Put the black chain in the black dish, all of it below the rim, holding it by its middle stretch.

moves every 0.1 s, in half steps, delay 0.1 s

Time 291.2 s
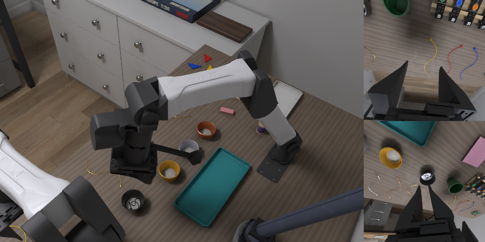C550 R490676352488599497505498400019 L433675319502600499441500419075

hold
hold
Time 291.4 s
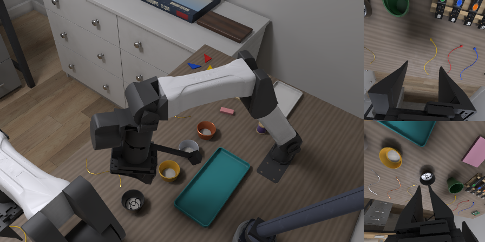C550 R490676352488599497505498400019 L433675319502600499441500419075

done
